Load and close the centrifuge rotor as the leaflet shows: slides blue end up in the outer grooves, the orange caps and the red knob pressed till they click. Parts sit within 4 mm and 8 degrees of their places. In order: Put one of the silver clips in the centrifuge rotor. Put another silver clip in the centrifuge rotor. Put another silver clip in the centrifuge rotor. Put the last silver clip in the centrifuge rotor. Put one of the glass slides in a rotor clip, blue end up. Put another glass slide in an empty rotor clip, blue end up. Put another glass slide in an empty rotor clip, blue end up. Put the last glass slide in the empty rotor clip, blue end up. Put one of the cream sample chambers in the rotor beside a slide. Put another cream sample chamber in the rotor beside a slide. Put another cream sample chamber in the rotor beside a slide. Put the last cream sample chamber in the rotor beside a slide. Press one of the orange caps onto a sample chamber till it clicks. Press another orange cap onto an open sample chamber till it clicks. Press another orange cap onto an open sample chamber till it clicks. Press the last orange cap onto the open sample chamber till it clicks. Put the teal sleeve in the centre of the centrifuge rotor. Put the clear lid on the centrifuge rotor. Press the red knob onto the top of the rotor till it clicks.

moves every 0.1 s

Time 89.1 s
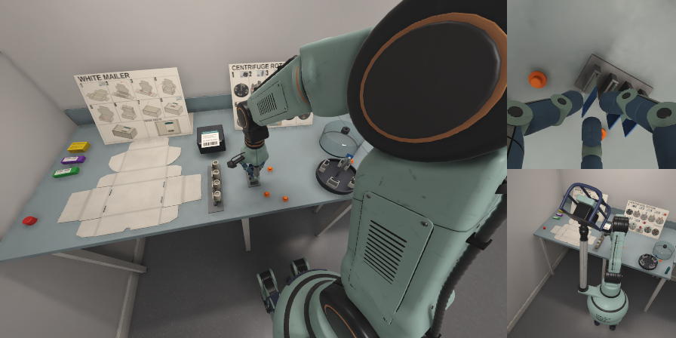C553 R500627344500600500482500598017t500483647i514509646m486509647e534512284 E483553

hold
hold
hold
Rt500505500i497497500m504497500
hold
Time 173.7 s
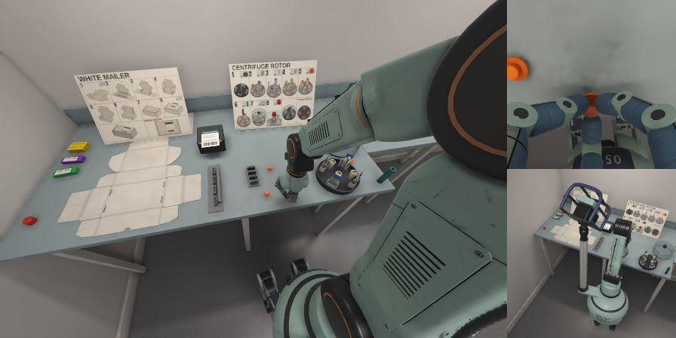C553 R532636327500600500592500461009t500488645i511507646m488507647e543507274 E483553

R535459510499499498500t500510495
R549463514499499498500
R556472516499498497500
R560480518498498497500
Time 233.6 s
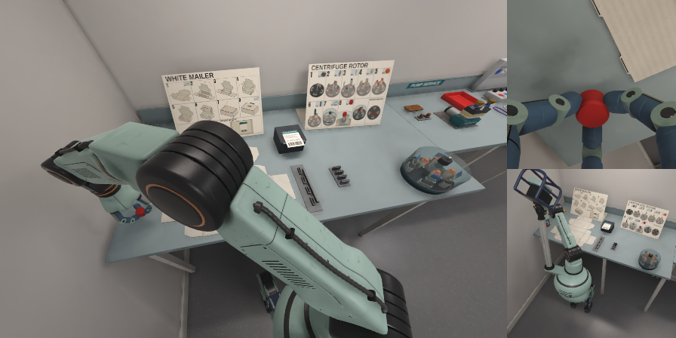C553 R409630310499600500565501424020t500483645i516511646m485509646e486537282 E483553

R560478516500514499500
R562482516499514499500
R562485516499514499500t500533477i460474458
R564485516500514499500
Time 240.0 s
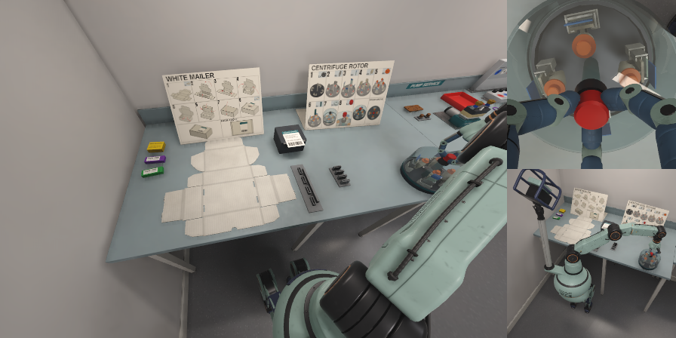C553 R679616355499600499402499481019t500482645i517507644m487508643e611550304 E483553

R501515500499500501500
R501507500
R501499500
R501497499
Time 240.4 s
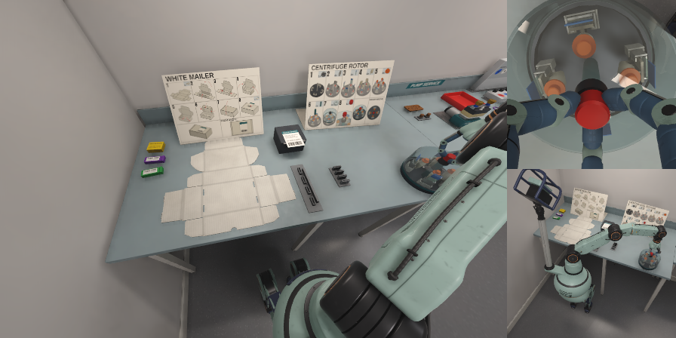C553 R678616355499600498402499481019t500482644i518508645m488508643e610551303 E483553

hold
hold
R501499499t500526484i465481473m531481474
Rt500510496i486492494m512493494
R501498500t500499500i501500500m499500500
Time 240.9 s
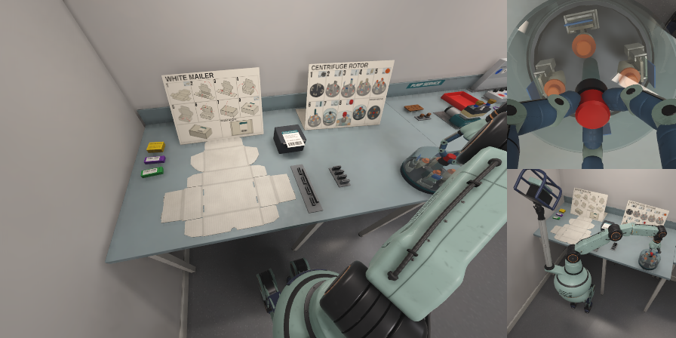C553 R679616354499600498402498481019t500482644i518509645m487509644e610551303 E483553

R501497500t500497500i502501500m498501500
R501490499t500496499i503502499m497502499
R499481499t500482501i514508500m484508501
R493470495t500484501i515510500m480510501
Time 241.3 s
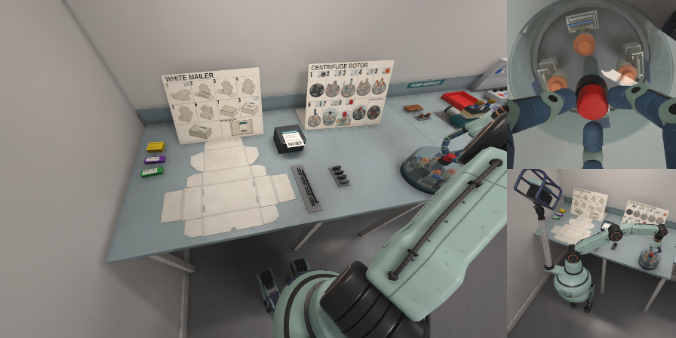C553 R679611354499600499402498481035t500473645i524512646m480513645e610550303 E483553

R487461491t500489501i510507500m485507501
R482455487m495503501
R480455485i500500501m500500501
R482462487
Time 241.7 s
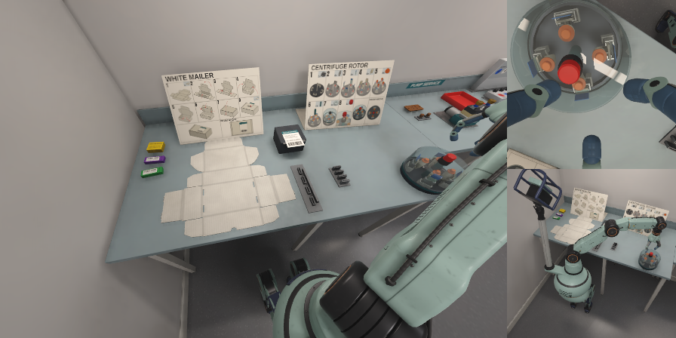C553 R672592349499600499402499481060t500463646i534519646m467520647e603538298 E483553

R487473490
R494486495
R498496498
hold
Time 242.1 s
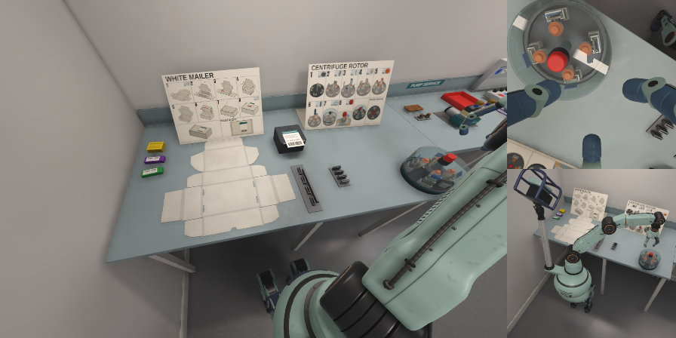C553 R668585347499600499402498481060t500463646i533519647m467519647e600534296 E483553

hold
hold
hold
hold
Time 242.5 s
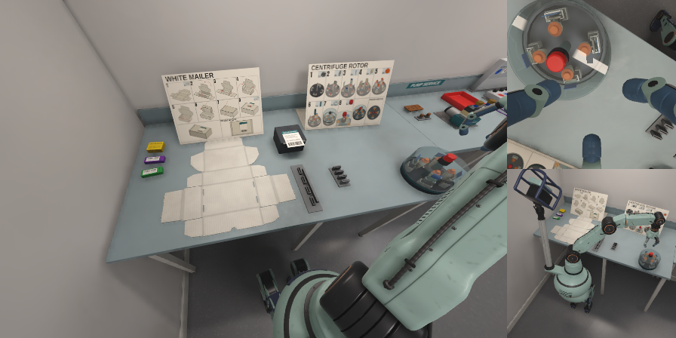C553 R668585347499600499402498481060t500463646i533519647m467519647e600534296 E483553

hold
hold
hold
hold
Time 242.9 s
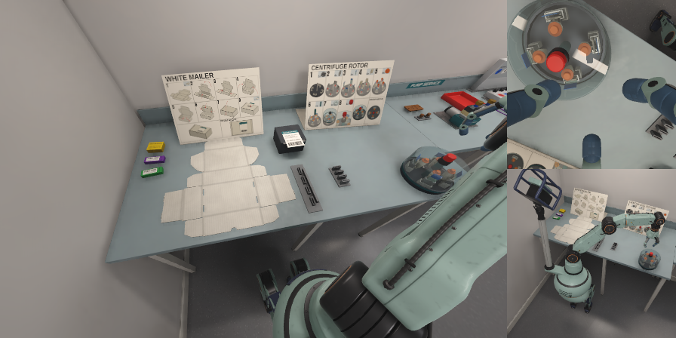C553 R668585347499600499402498481060t500463646i533519647m467519647e600534296 E483553

done
